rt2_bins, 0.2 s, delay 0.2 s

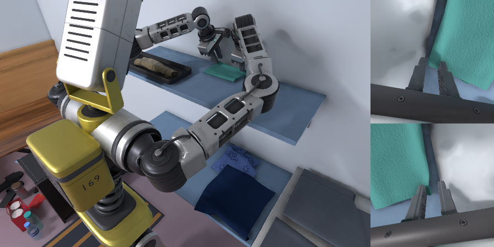R 640 -88 480, 47 12 -87, 88 1 48, 22. L 640 41 479, 48 -11 -87, -88 -1 -48, 21. Base. Camera -159 -472 873, 58 52 -63, 65 -76 -3

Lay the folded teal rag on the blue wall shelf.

0 114 128 131 128 141 128 205 114 128 132 128 141 128 205 128 128 128
